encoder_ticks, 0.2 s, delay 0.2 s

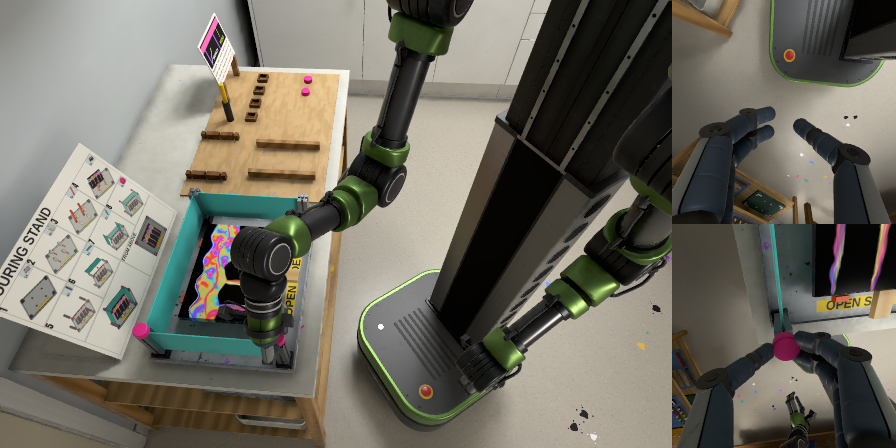R joints -21 13 103 18 -85 151, 531 -16 962, -4 -6 -100, -59 -80 7, 19, tips 0 -18 144, 12 19 146, -12 17 146. L joints 1 -31 94 -1 -100 -1, 147 224 672, 4 0 -100, -100 0 -4, 20, tips 0 19 145, 12 -18 146, -12 -18 146. Torso joints 687. Base. Camera 564 298 1748, -28 -50 -82, -86 52 -2
1808,2199,3219,2258,1079,3763,19,0,-18,144,12,19,146,-12,17,146,2061,1695,3117,2040,907,2036,20,0,19,145,12,-18,146,-12,-18,146,687,0,0,2048

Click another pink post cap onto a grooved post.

1808,2190,3203,2259,1104,3755,5,0,9,131,12,-7,134,-12,-7,134,2061,1695,3117,2040,907,2037,20,0,20,146,12,-18,147,-12,-18,147,687,0,0,2048
